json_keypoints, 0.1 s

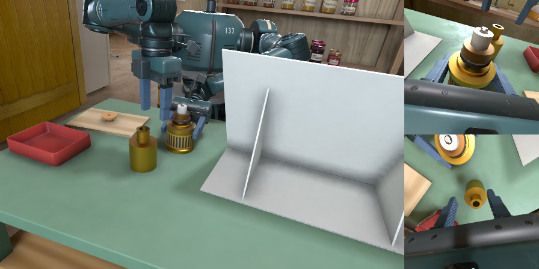R 581 -195 133, 0 -1 -100, 78 62 0, 58. L 523 -132 52, 90 -36 -24, -37 -93 0, 74. Base. Camera 1154 -183 364, -88 15 -45, 13 99 9
{"right": {"points": [580.7, -193.9, 253.1, 550.3, -219.0, 133.2, 611.6, -170.6, 133.0]}, "left": {"points": [414.5, -88.2, 81.7, 504.9, -175.4, 52.3, 540.1, -87.9, 52.7]}, "base": [0.0, 0.0, 0.000]}

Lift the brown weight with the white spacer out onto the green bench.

{"right": {"points": [555.8, -169.3, 261.1, 522.0, -189.8, 141.3, 589.6, -150.7, 141.0]}, "left": {"points": [414.6, -88.3, 81.9, 507.0, -170.2, 52.4, 538.1, -93.2, 52.5]}}
